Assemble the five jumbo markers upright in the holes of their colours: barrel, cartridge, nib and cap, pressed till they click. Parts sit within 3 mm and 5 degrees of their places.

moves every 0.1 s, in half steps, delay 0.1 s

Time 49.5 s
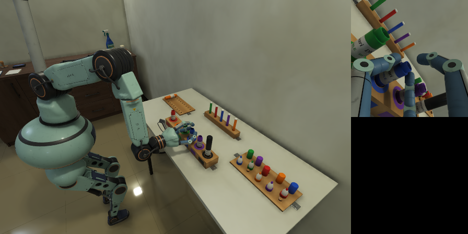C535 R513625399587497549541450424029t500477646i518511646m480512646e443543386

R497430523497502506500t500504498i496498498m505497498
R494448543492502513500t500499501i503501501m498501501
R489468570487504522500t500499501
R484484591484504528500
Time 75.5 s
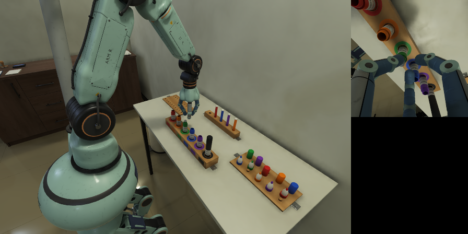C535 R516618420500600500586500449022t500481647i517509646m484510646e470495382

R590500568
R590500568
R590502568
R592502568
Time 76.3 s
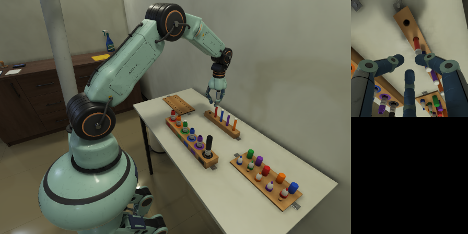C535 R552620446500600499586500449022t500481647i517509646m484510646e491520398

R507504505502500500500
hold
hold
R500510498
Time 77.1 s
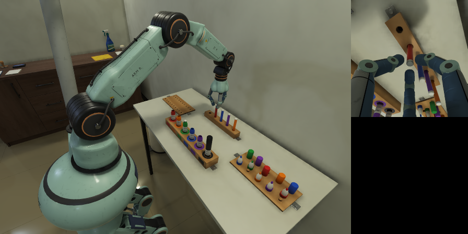C535 R553625448500600500586500449022t500481647i517509646m484510646e492523399

hold
R500500500
Rt500505500i496498500m503498500
hold
Rt500505500i496498500m504498500
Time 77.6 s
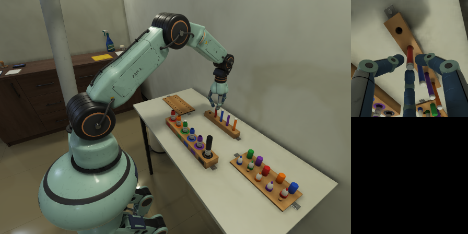C535 R553626447500600500586500449018t500484647i515509647m485509646e493523400

Rt500505500i496497500m504498500
Rt500505500i496497500m504498500
Rt500505500i496497500m504498500
Rt500503498i496498498m503498498
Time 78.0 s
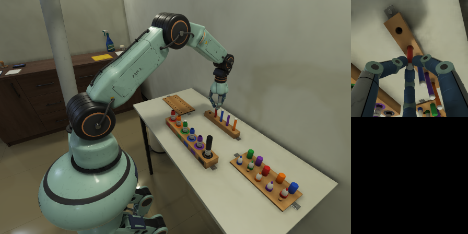C535 R553626447500600500586500449010t500489647i512507647m488507647e492523400

Rt500507495i490494493m509494494
Rt500512493i484491489m515491490
Rt500513493m516491490
R500494500
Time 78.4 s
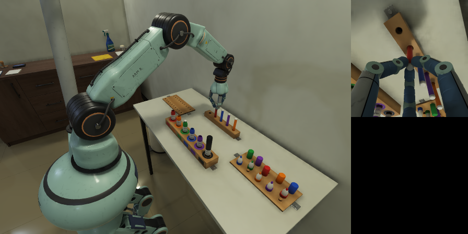C535 R553626447500600500586500449007t500490646i510506646m489506646e493523400

R500482500
R500460500m515491491
R500438500
R490422499
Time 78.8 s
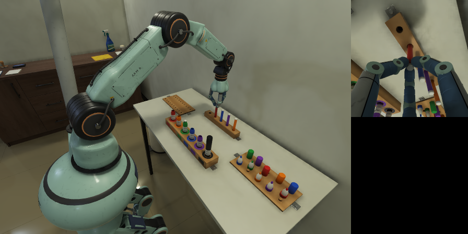C535 R553620447500600500586500449007t500490646i510506646m489506646e491520398

R471416496
R449424493
R426438492
R412460488
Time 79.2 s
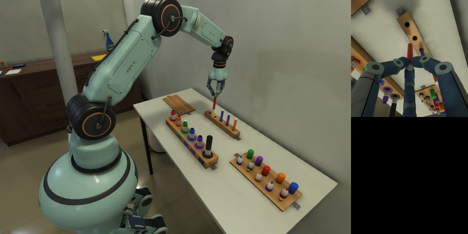C535 R545604447500600500586500449007t500490646i510506646m489506646e481507393

R403480487
R401494487
R399498488
R397500488
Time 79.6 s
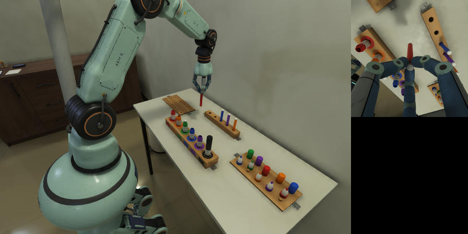C535 R524600444500600500586500449007t500490646i510506646m489506646e468496387

R397500488
R399500488
R403500487
R420500489
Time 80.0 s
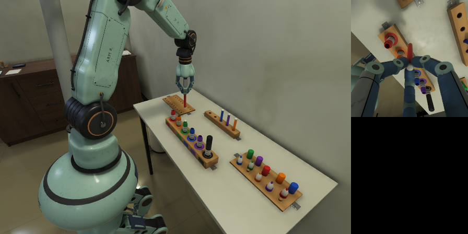C535 R502600441501600500586500449007t500490646i510506646m489506646e458489381

R443500494
R469500496
R488500500
R498500500
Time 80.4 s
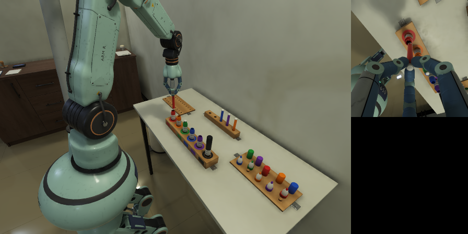C535 R492600440500600500586500449007t500490646i510506646m489506646e454488378

hold
hold
R500508502
R498514502
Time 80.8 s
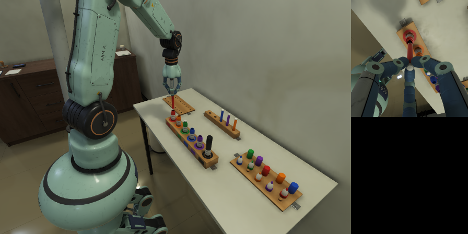C535 R492600440500600500586500449007t500490646i510506646m489506646e454488379

R496516503
R498518500
R500526500
R500536500
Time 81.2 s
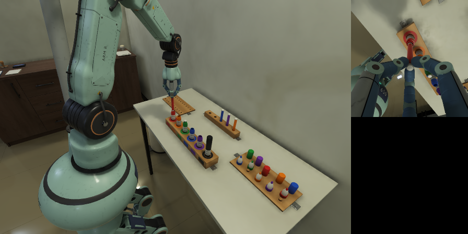C535 R491604440500600500586500449007t500490646i510506646m489506646e456489381

R500550500
R502560500
R502566500
R500562500
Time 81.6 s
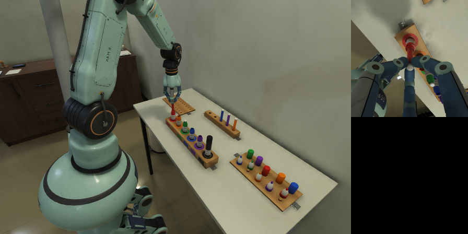C535 R491615440500600500586500449007t500490646i510506646m489506646e460493387

R500548500
R500532500
R500514500
R500504500
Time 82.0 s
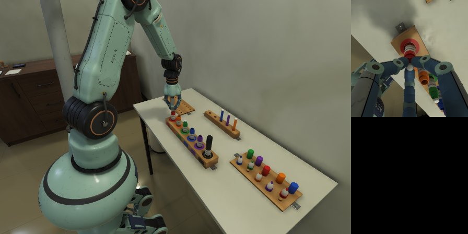C535 R491625441500600500586500449007t500490646i510506646m489506646e463496391

hold
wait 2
Rt500506497i492495496m508496496
R500502500t500499500i499500500m501500500
Rt500498500i502501500m498501500
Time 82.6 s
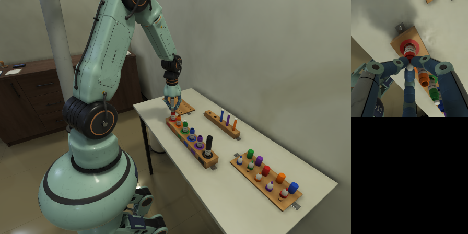C535 R491625441500600500586500449008t500489646i511506647m489507646e463496391

Rt500496500i503502500m496502500
Rt500492500i506504500m493504500
R500498500t500492500i506504500
R500486500t500495500i504502500m497502500
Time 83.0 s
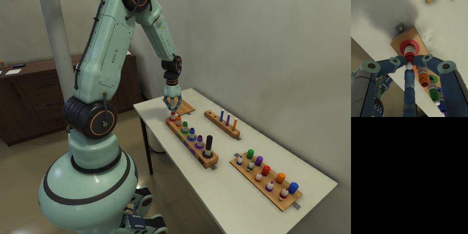C535 R491625441500600500586500449022t500481646i516510647m483510646e463496391

R502472500t500500501i501500500m501499500
R516468498t500501500i499499500
R534472497
R566484499
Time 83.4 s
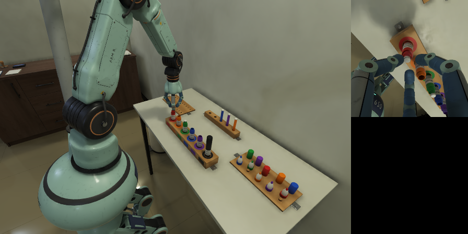C535 R495619440500600500586500449022t500481647i517510646m484509646e462494388

R593494497
R608500495
R610502495
R612500495
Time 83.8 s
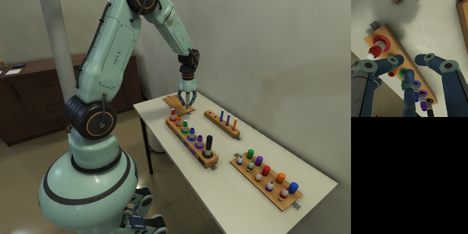C535 R517618439499600500586501449021t500481646i516509646m484509646e472499390

R610500495
R610500495
R612502495
R610502495
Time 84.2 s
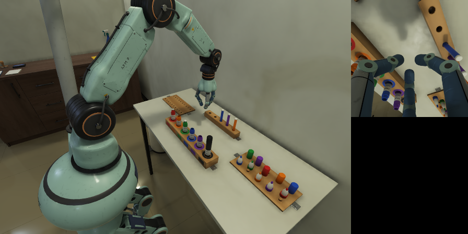C535 R541618438499600500586501449021t500481646i516509646m484509646e484509392

R602502496
R578510497
R550516497
R522512499
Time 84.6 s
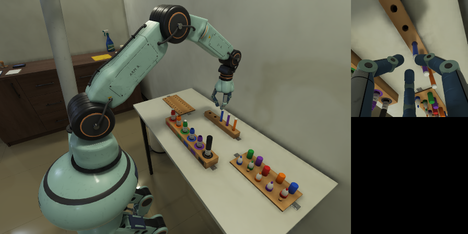C535 R558620437499600500586501449021t500481646i516509646m484509646e493519394

hold
R500500502
hold
R500502500
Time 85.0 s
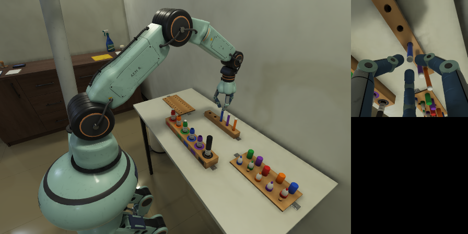C535 R559621437500600500586500449021t500481646i516509646m484509646e494520394

R500510500
R500520500
R498526500
R498524500
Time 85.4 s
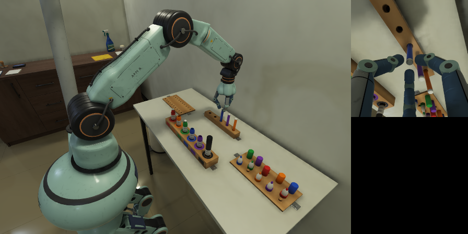C535 R559624437500600500586500449021t500481646i516509646m484509646e495521394

R500514500
hold
hold
Rt500505500i496498500m504498500
hold
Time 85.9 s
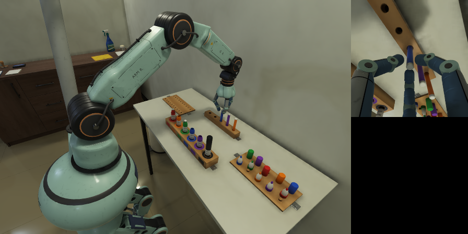C535 R559626437500600500586500449021t500481646i516509646m484509646e495522395

Ri496498500
Rt500505500i496497500m504498500
Ri496497500m504498500
Rt500505500i496497500m504498500
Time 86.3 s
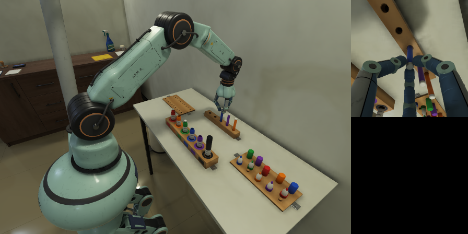C535 R559626437500600500586500449011t500487647i512507647m488507647e495522395

Rt500502499i496498498m504498498
Rt500507496i490494494m510494494
Rt500512493i484491489m515491490
Rt500512493i484491489m515491490
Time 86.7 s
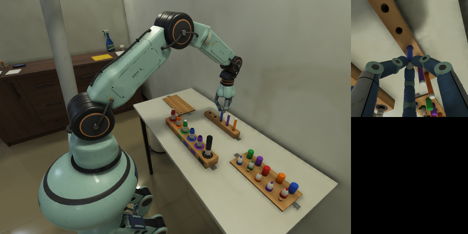C535 R559626437500600500586500449008t500488647i510506647m489506646e495522395

R500498500
R500488500
R500472500
R500448500
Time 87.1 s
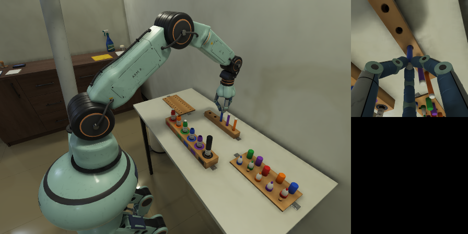C535 R559624437500600500586500449007t500489646i510506646m490506646e494521394

R500428500
R496414499
R489416491
R470434476
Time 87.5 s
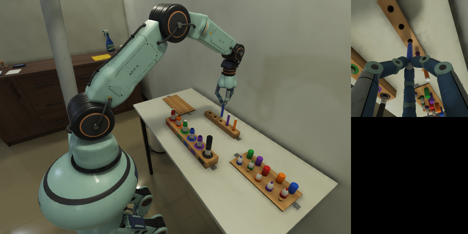C535 R558608437500600500586500449007t500489646i510506646m490506646e489513391

R452454458
R434472445
R425490438
R420498434
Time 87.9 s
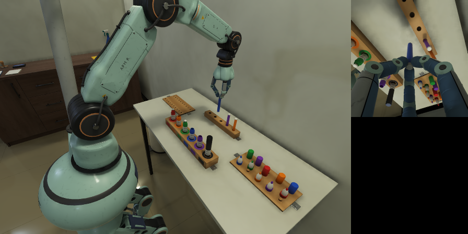C535 R547600427500600500586500449007t500489646i510506646m490506646e478500383

R418500435
R420500434
R420500434
R423500436
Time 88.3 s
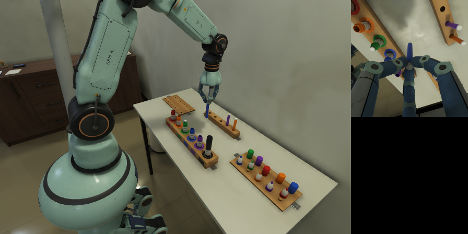C535 R530600413500600500586500449007t500489646i510506646m490506646e464490373

R427500441
R445500455
R466500470
R484500484
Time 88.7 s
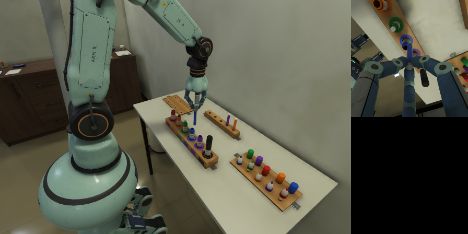C535 R516600401500600500586500449007t500489646i510506646m490506646e454485366

hold
hold
hold
R500506498
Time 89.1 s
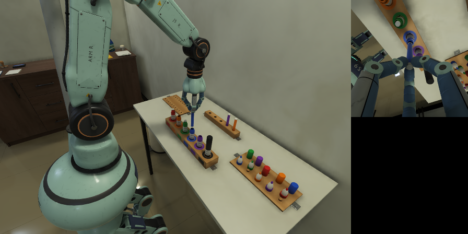C535 R515600400500600500586500449007t500489646i510506646m490506646e453485366

R499514496
R501516496
R502518498
R500526500
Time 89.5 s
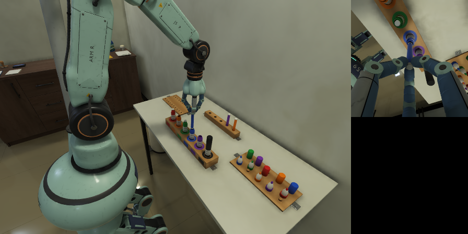C535 R515602399500600500586500449007t500489646i510506646m490506646e455485367

R500538500
R502550500
R502560500
R500564500i486491491
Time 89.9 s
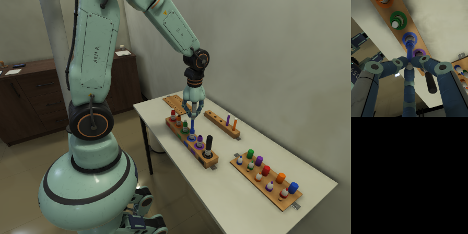C535 R515612399499600500586500449007t500489646i510506646m490506646e462488370

R500560500
R500546500
R500532500
R500516500
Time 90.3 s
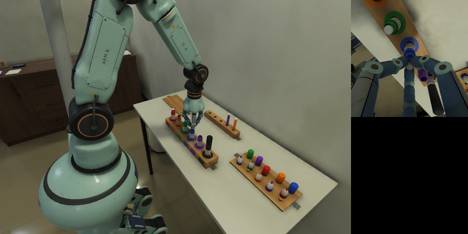C535 R515623399499600500586500449007t500489646i510505646m490506646e469492374

hold
hold
hold
R500500500t500506497i492496496m508496496
R500502500t500499500i499500500m501500500
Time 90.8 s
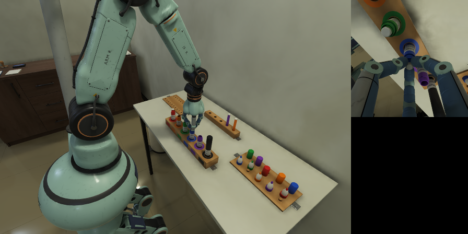C535 R515625399500600500586500449007t500489646i510505646m490506646e469492374

Rt500498500i502501500m498501500
Rt500496500i503502500m497502500
Rt500493500i506504500m494504500
R500498500i506504500m494504500
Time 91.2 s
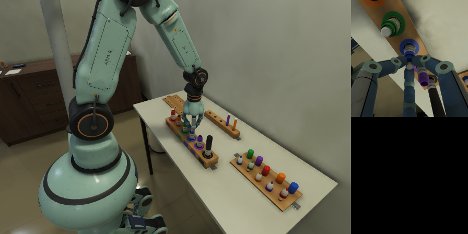C535 R515625399500600500586500449013t500485646i513507646m487507646e469492374

R500486500
R502472502t500501500i501500500m499500500
R515468508t500501500m501499500
R533474518i499499500
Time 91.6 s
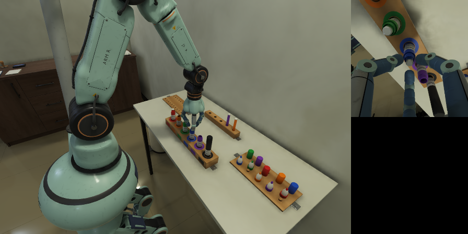C535 R516621400500600500586500449023t500481646i517510647m483510646e467491373

R561484532
R585494545
R596502553
R598502555
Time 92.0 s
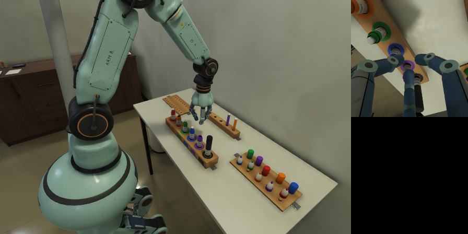C535 R530618407499600500586501449022t500481646i517509647m484509646e476497378

R600500555
R600500553
R598502553
R592504550
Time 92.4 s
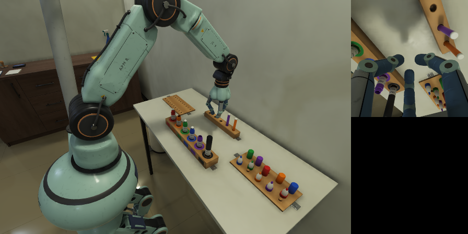C535 R551618419499600499586501449022t500481646i517509647m484509646e489510385

R572510539
R546516524
R522512511
R507504505
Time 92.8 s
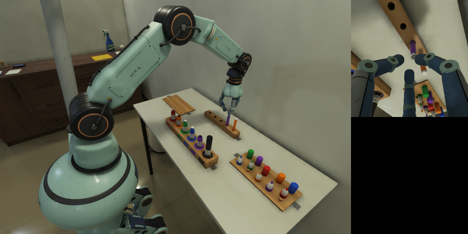C535 R565620426499600499586501449022t500481646i517509647m484509646e496520389

hold
hold
R500510500
R500522500
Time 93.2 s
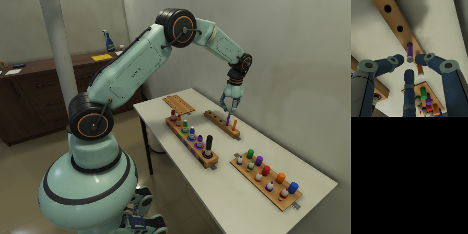C535 R565621427500600500586500449022t500481646i517509647m484509646e497520389

R500526500
R500524500
R500516500
hold
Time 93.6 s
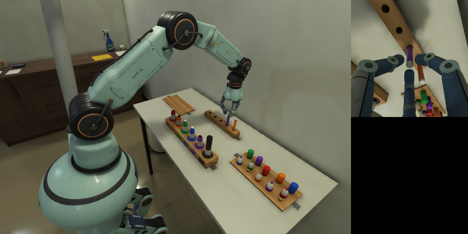C535 R565626427500600500586500449022t500481646i517509647m484509646e498522390

hold
Rt500505500i496498500m504498500
hold
Rt500505500i496498500m504498500
Rt500505500i495498500m504498500
